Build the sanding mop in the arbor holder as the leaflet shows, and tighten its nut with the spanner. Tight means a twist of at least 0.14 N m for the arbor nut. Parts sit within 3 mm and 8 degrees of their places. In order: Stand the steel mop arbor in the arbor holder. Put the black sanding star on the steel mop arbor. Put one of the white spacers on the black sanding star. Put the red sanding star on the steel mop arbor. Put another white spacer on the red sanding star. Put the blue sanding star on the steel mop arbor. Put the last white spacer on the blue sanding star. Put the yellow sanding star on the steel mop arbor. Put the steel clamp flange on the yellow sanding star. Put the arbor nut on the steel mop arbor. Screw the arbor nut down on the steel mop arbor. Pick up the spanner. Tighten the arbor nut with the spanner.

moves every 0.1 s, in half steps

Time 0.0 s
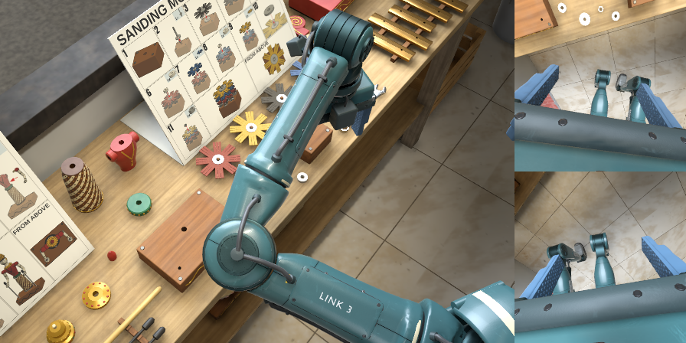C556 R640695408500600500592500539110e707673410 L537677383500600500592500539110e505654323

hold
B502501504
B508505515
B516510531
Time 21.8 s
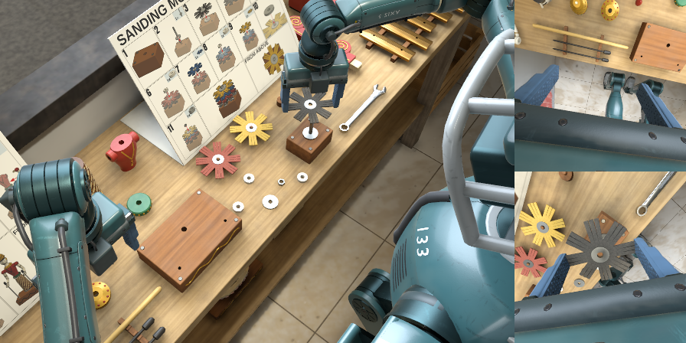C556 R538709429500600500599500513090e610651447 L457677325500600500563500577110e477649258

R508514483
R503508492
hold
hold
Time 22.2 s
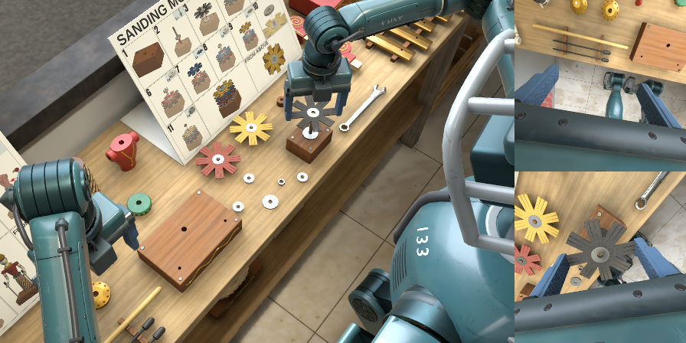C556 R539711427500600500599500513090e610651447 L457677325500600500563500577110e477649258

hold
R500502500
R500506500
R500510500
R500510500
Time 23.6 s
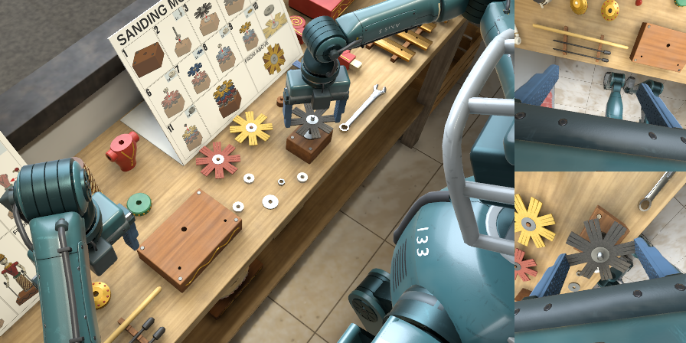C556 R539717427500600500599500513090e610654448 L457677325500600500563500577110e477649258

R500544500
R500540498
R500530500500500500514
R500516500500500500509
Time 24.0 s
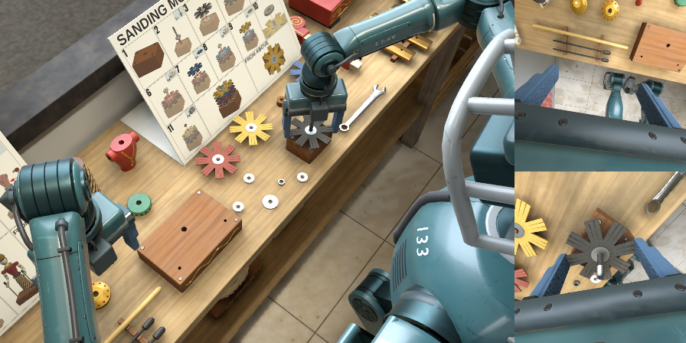C556 R539724427500600500599500513090e609658448 L457677325500600500563500577110e477649258

R500506500
hold
R500498500
R500480500e500482498
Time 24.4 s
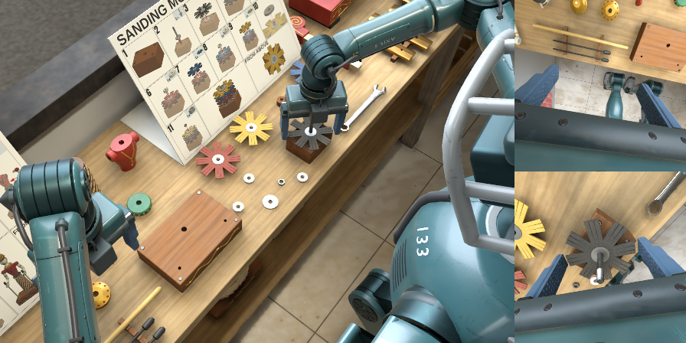C556 R539726427500600500599500513099e609658448 L457677325500600500563500577110e477649258

R500460500e506476499
R498436498e503470496
R497422492500500500460
R491438460500500500460
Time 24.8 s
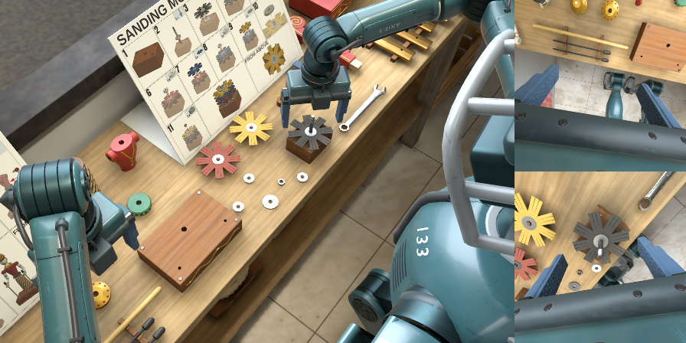C556 R539713426500600500599500513098e610652447 L457677325500600500563500577110e477649258

R486466425500502500460
R482502409500502498460
R482534413500502500460
R490568440500502500462
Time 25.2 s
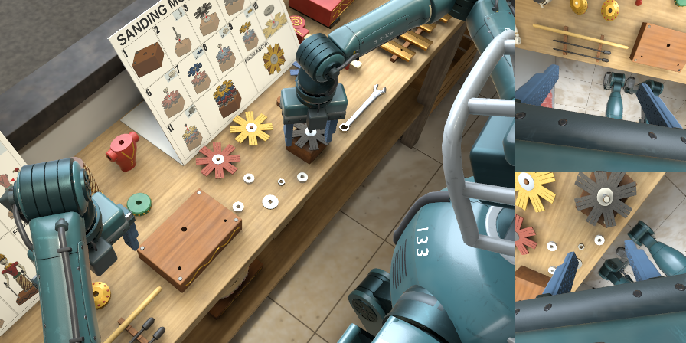C556 R536711411500600500599500512066e600650445 L457677325500600500563500577110e477649258

R496586471498504500500
R499572492e488530500
R500548500
R500524500
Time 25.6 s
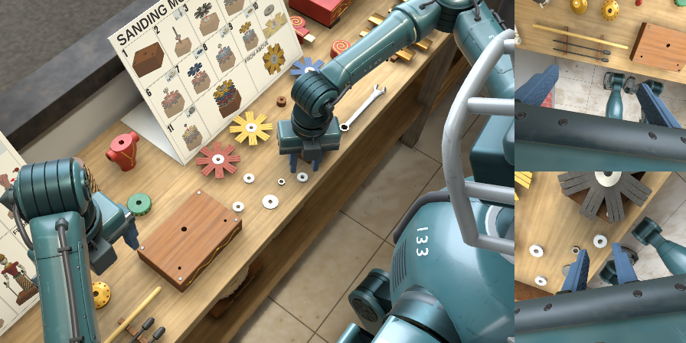C556 R535727405500600500600500510033e595656444 L457677325500600500563500577110e477649258

R500510500
hold
hold
hold
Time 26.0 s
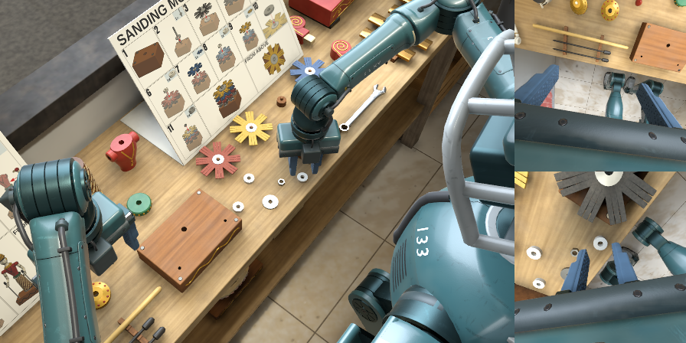C556 R534729405500600500599500510033e595657445 L457677325500600500563500577110e477649258

R500516502
R500532502
R502536502
R500530502
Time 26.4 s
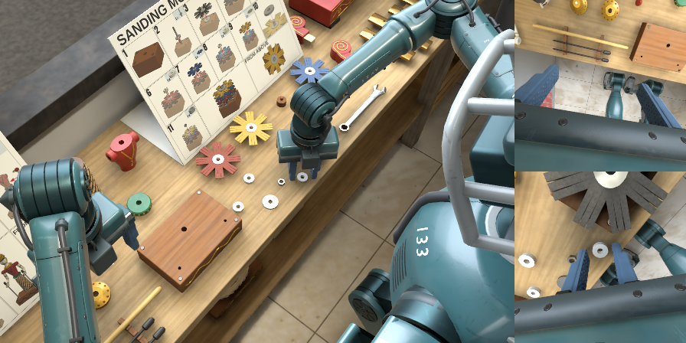C556 R535735406500600500599500510033e595660445 L457677325500600500563500577110e477649258

R500518500
hold
hold
R500500500500500500482
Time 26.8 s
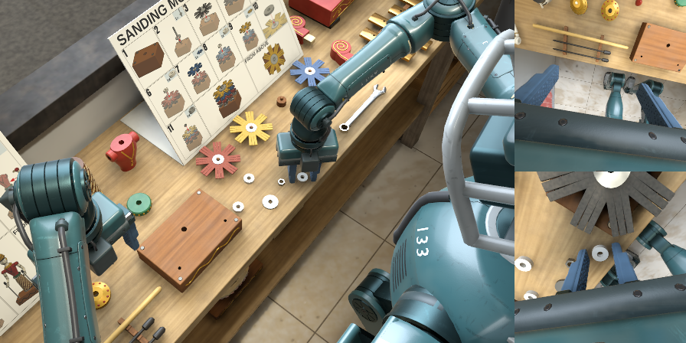C556 R535736405500600500599500510032e594661445 L457677325500600500563500577110e477649258

hold
hold
hold
R500496500
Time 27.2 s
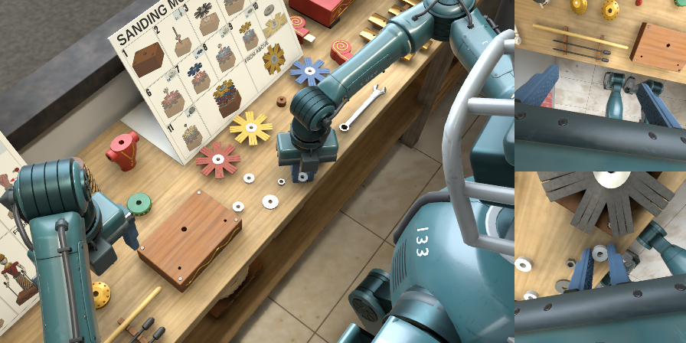C556 R535736406500600500599500510020e594661445 L457677325500600500563500577110e477649258

R500478500500500500492
R500454500
R500422502
R501402506e518448500
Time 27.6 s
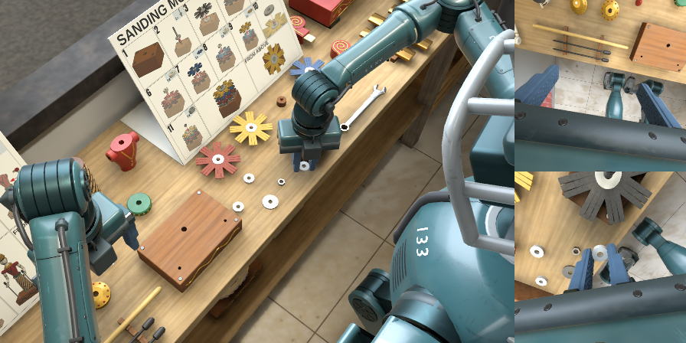C556 R535723406500600500599500510020e596657445 L457677325500600500563500577110e477649258

R505398525
R510410548
R514446575
R516482591502500500500
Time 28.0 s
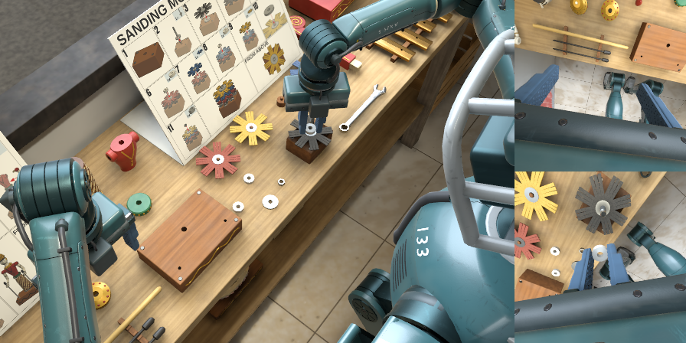C556 R537708418500600499599500510020e604649446 L457677325500600500563500577110e477649258

R514506575
R510514544
R505512521
R501508508
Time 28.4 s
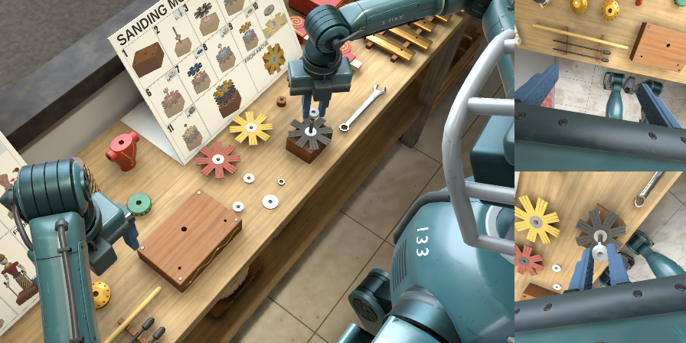C556 R539710427500600500599500510020e610651447 L457677325500600500563500577110e477649258

hold
R500500500
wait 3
R500504500
R500508500
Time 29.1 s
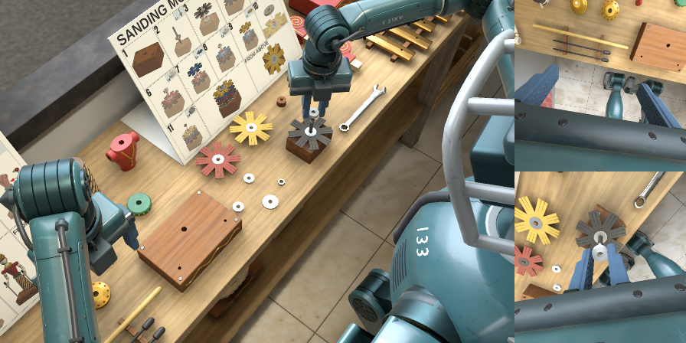C556 R539710427500600500599500510020e610651447 L457677325500600500563500577110e477649258

R500512500
R500512500
R500510500
R500508500
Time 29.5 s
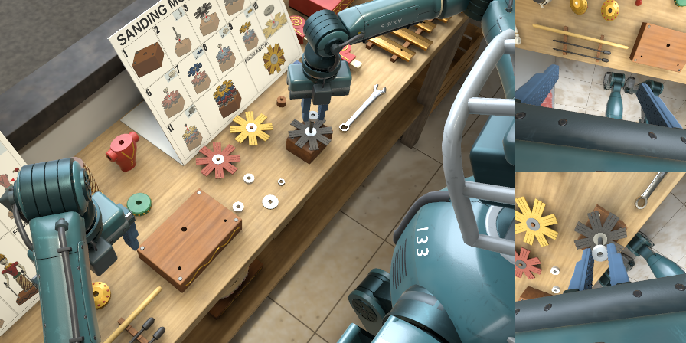C556 R539713427500600500599500510020e610652448 L457677325500600500563500577110e477649258

R500506500
hold
hold
hold
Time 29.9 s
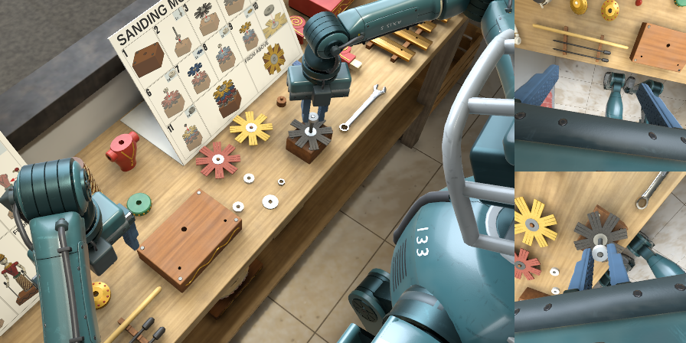C556 R539713427500600500599500510020e610653448 L457677325500600500563500577110e477649258

R500520500
R500542500e498512502
R500550498e496514501
R500544498500500500514e496514501
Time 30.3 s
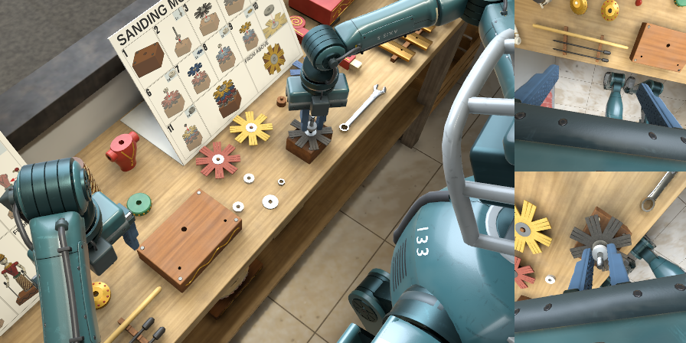C556 R539722427500600500599500510020e610655448 L457677325500600500563500577110e477649258

R500528498498500500510
R500510500
hold
R500496500500500500540
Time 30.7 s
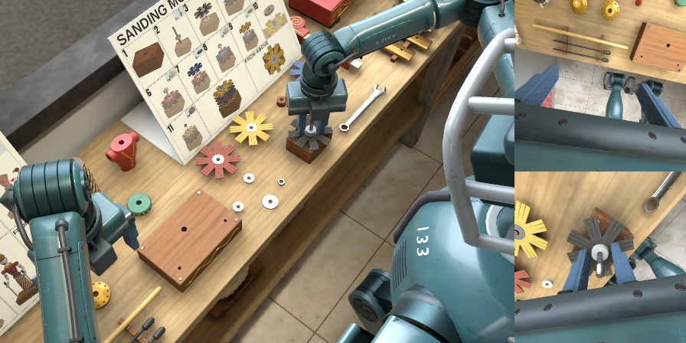C556 R539724427500600499599500510030e609656448 L457677325500600500563500577110e477649258

R500478500500500500540
R498458500500500500540
R492436499502500500540
R480426495502500500540
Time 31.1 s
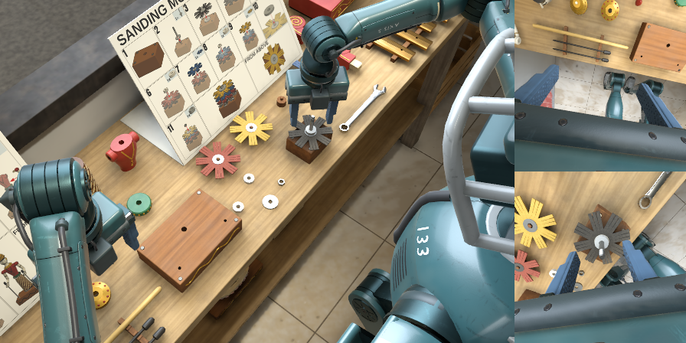C556 R538713426500600500599500510065e609653448 L457677325500600500563500577110e477649258

R445446486500500500540
R410476476500500500532
R391500469
R389510469e393500455
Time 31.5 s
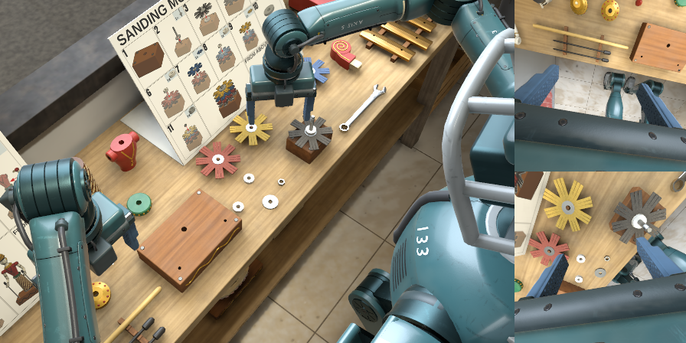C556 R522708422500600500599500510097e593650443 L457677325500600500563500577110e477649258

R395526471
R401544472500502502500
R410562476
R422568479
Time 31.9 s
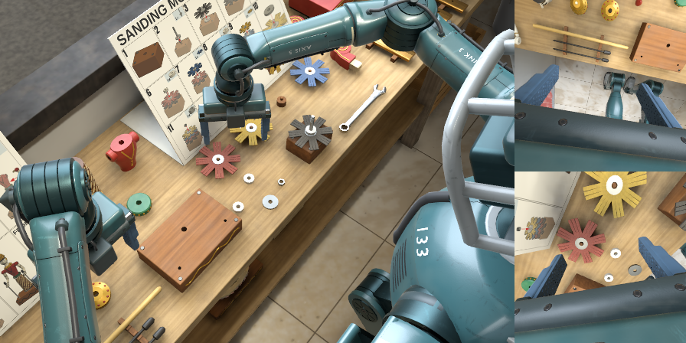C556 R501717416500600499600500509102e573655432 L457677325500600500563500577110e477649258

R444554484
R465536491
R482520496
R492510499
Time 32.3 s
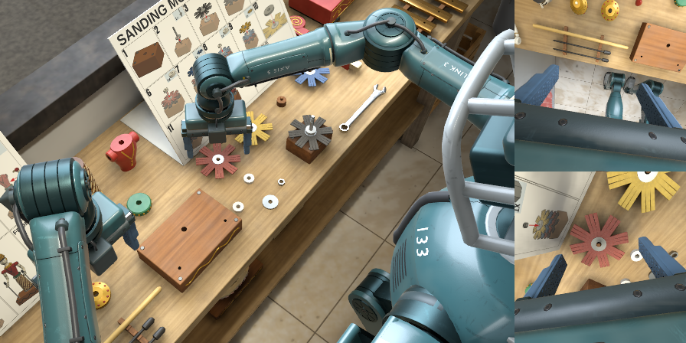C556 R492725414500600500600500509102e565661425 L457677325500600500563500577110e477649258

hold
hold
hold
R498514500
R498530500500498500500
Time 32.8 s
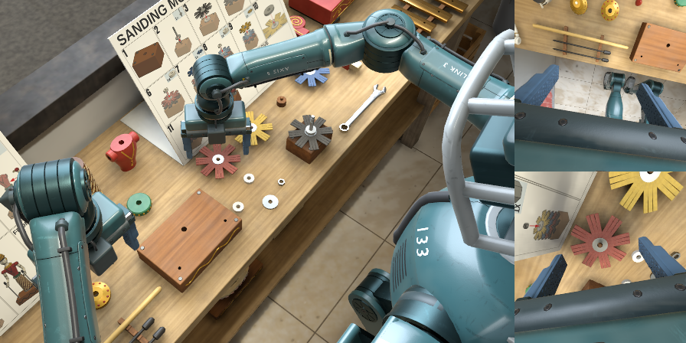C556 R491726414500600500600500509102e565662425 L457677325500600500563500577110e477649258

R500536500
R500532502500500500483
R500518500
hold
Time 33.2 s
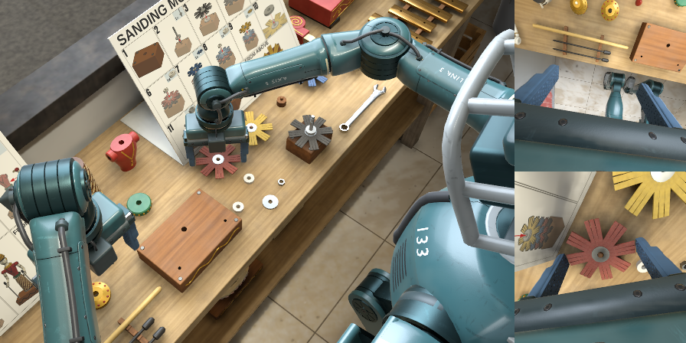C556 R491733414500600500600500510091e564665424 L457677325500600500563500577110e477649258

hold
R500496500
R502478500500500500492
R508454503
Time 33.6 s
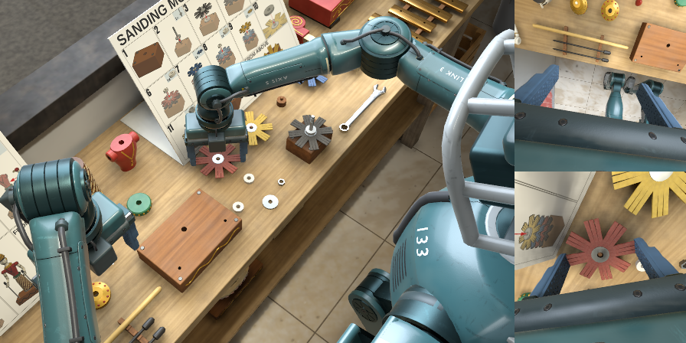C556 R491731414500600500600500510091e564664425 L457677325500600500563500577110e477649258

R531428510500498500500
R560416518
R582418523500498500500
R597430527500496498500
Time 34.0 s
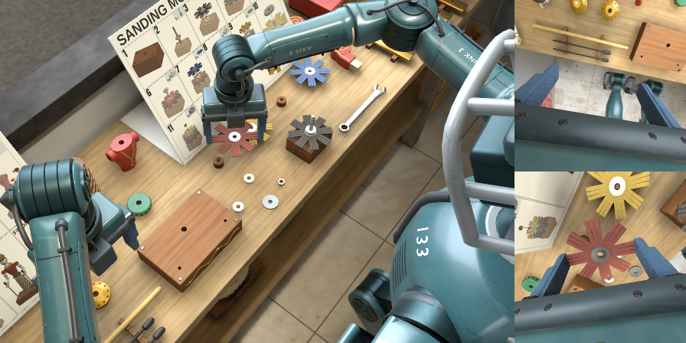C556 R500717417499600500599501511090e575654434 L457677325500600500563500577110e477649258

R609452531498496498500e598462554
R615476532498496498500e608480551
R617492532e609492543
R609500529500498498500
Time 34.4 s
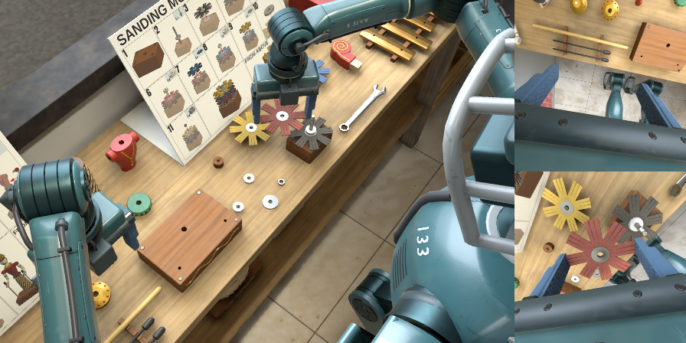C556 R526708423499600500599501514090e598649444 L457677325500600500563500577110e477649258

R582508521500498498500
R549516513498498498500
R523514507
R510506503
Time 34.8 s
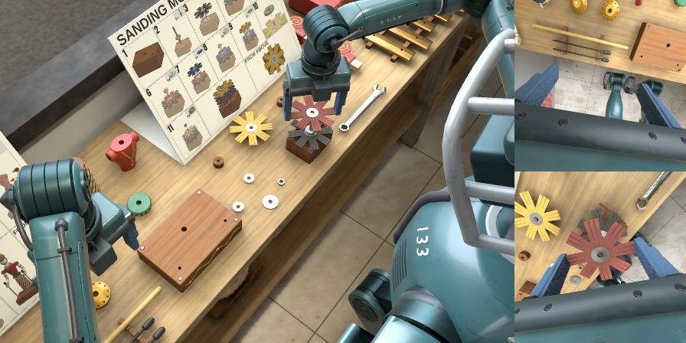C556 R539710426500600500599500515090e610651447 L457677325500600500563500577110e477649258

hold
hold
hold
R500502500
R500506500
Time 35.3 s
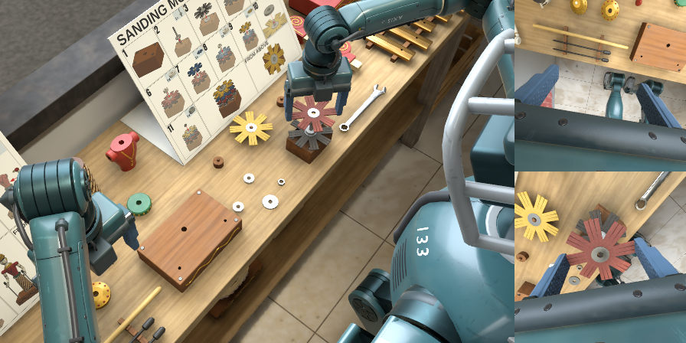C556 R539711427500600500599500515090e610651447 L457677325500600500563500577110e477649258

R500510500
R500512500
R500510500
R500510500
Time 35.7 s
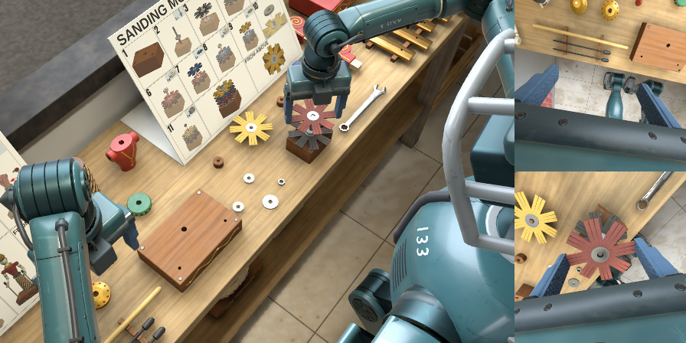C556 R539713427500600499599500515090e610652448 L457677325500600500563500577110e477649258

R500508500
hold
hold
hold
R500518500
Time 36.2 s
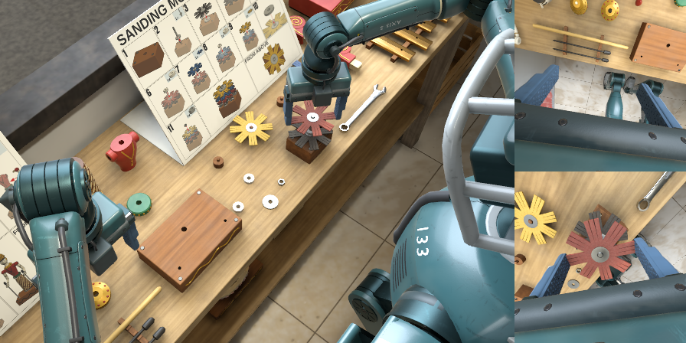C556 R539714427500600500599500515090e610652448 L457677325500600500563500577110e477649258

R500536500
R500542500
R500536500500498500514
R500522500500500500509
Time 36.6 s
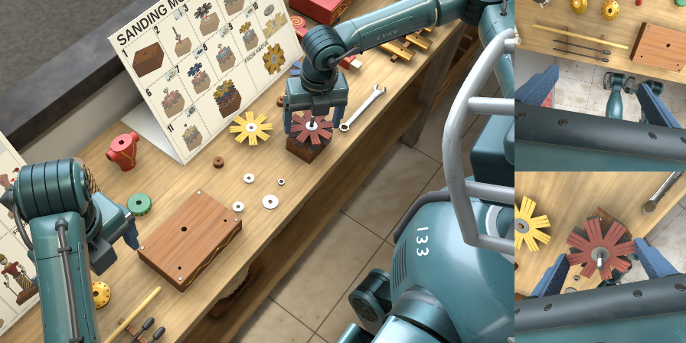C556 R539721427500600500599500515090e609656448 L457677325500600500563500577110e477649258

R500508500
hold
R500496500
R500478500
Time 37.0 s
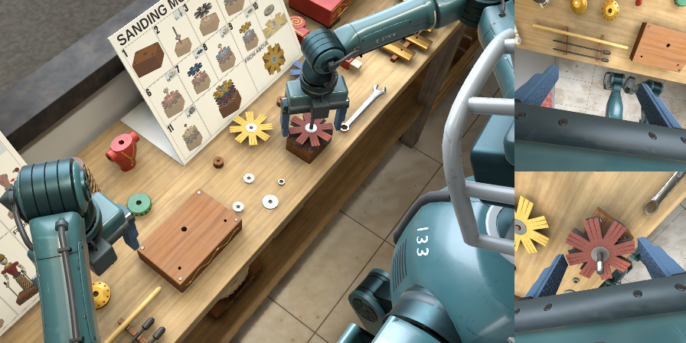C556 R539722427500600500599500515099e609656448 L457677325500600500563500577110e477649258

R498456500500500500460
R487438492500500500460
R470430480500500500460
R441456458500502500460e434468479
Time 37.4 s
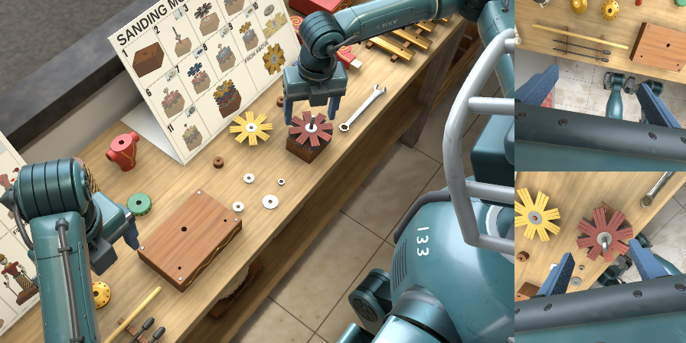C556 R536711425500600500599500515073e607652447 L457677325500600500563500577110e477649258

R417492440500504500460
R412528435502504500500
R416552438500504500500
R428570448500504500500
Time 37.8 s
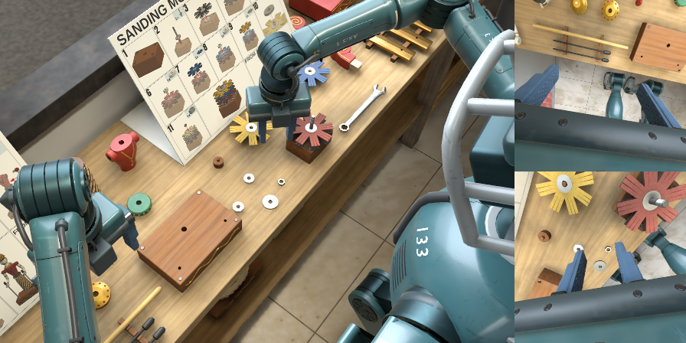C556 R518714412501600500599499512037e586651440 L457677325500600500563500577110e477649258

R440578455500504502500
R456564468
R472542480
R485524490
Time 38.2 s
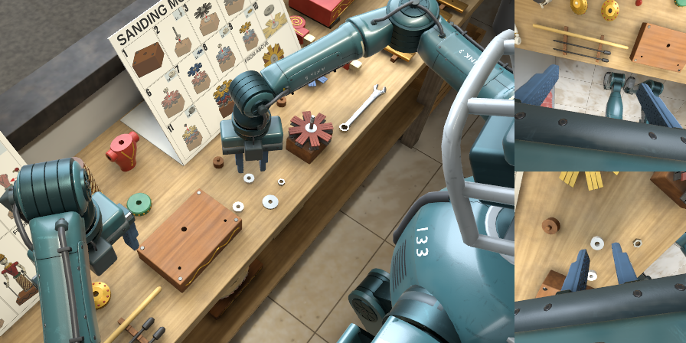C556 R508727405500600500599500510033e575659434 L457677325500600500563500577110e477649258

R494512497
hold
hold
hold
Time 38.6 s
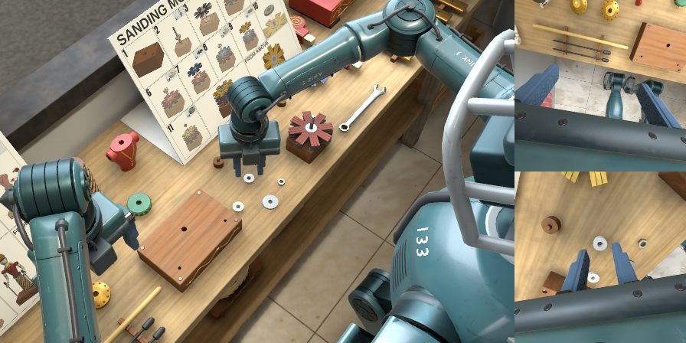C556 R507729404500600500599500511033e574660433 L457677325500600500563500577110e477649258

R500514500
R500530502
R500536502
R502530500
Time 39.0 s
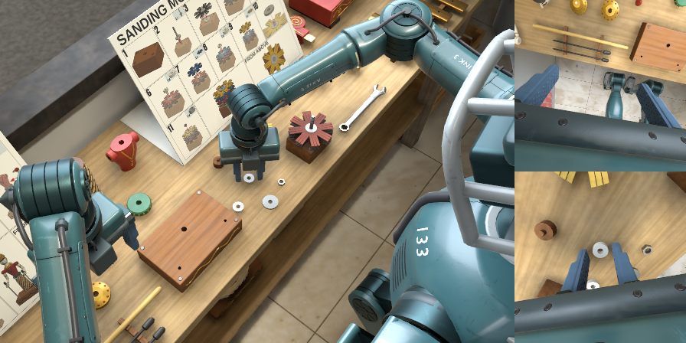C556 R507734405500600500599500511033e574662433 L457677325500600500563500577110e477649258

R500518500
hold
hold
R502500500500502500482
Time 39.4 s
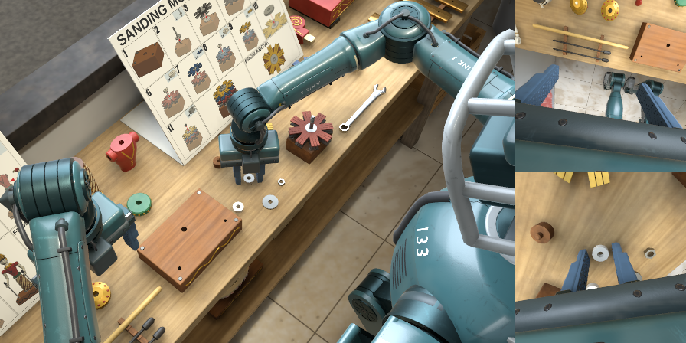C556 R507736405500600500599500510033e574663433 L457677325500600500563500577110e477649258

hold
hold
hold
R500496500
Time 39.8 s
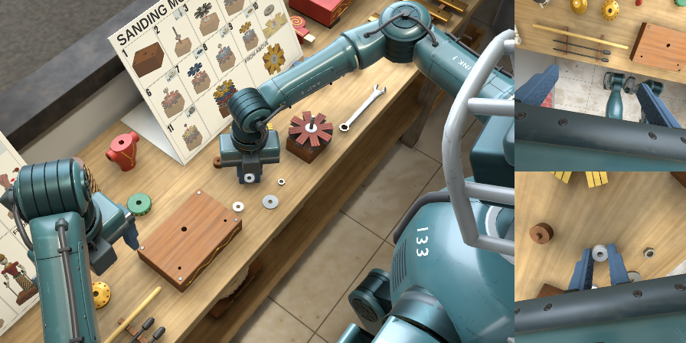C556 R507736405500600500600500510021e574663433 L457677325500600500563500577110e477649258

R500480500500500500492
R502460502
R516436512
R535418525e539452524
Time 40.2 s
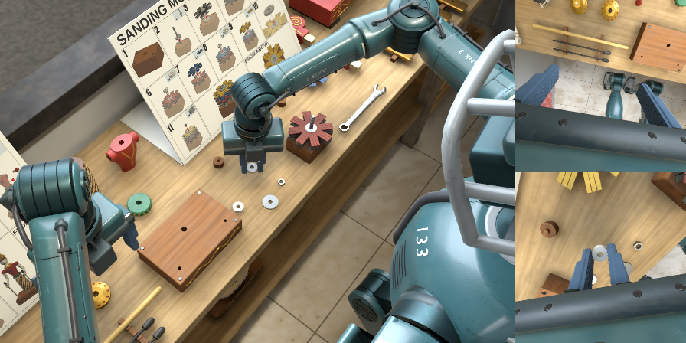C556 R510725406500600500600500510020e576659435 L457677325500600500563500577110e477649258

R548410535e556446530
R557416542
R570436550
R581458558
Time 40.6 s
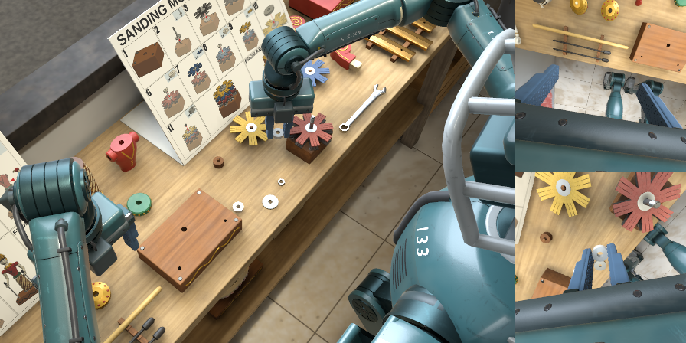C556 R523709416499600500600501510020e591650442 L457677325500600500563500577110e477649258

R583478560
R577494555
R555508538
R533514523
